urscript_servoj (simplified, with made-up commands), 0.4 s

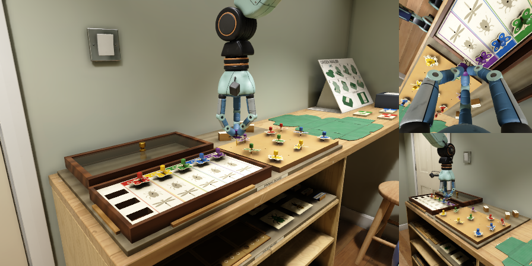R joints -7 12 110 -2 48 -1, 419 53 111, 0 -1 -100, 99 17 -1, 5, tips 0 -11 146, 10 5 146, -8 4 146. Torso joints 247. Base. Camera -35 561 291, 74 -62 -27, -65 -76 -3
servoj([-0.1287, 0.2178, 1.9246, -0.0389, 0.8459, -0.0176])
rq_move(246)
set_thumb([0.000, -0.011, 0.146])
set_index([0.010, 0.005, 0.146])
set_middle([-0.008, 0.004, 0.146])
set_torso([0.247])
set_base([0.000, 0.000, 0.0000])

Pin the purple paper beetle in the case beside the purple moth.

servoj([-0.2080, 0.2337, 1.9748, -0.0488, 0.7809, -0.0201])
rq_move(255)
set_thumb([0.000, 0.002, 0.138])
set_index([-0.008, -0.006, 0.134])
set_middle([0.009, -0.005, 0.135])
